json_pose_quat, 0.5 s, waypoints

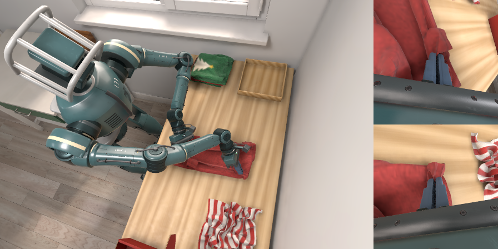R 657 -60 28, 52 -42 -75, 4 -86 51, 3. L 397 -54 34, 42 -68 -61, -52 -73 45, 3. Base. Camera 627 -311 1045, -25 37 -89, 94 29 -14
{"right": {"position": [0.657, -0.060, 0.028], "rotation": [0.251, 0.930, 0.089, 0.254], "gripper": 0.003}, "left": {"position": [0.397, -0.054, 0.034], "rotation": [0.321, 0.878, -0.184, 0.304], "gripper": 0.003}, "base": [0.000, 0.000, 0.000]}

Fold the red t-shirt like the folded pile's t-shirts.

{"right": {"position": [0.657, -0.053, 0.029], "gripper": 0.001}, "left": {"position": [0.397, -0.038, 0.033], "rotation": [0.324, 0.878, -0.182, 0.303]}}
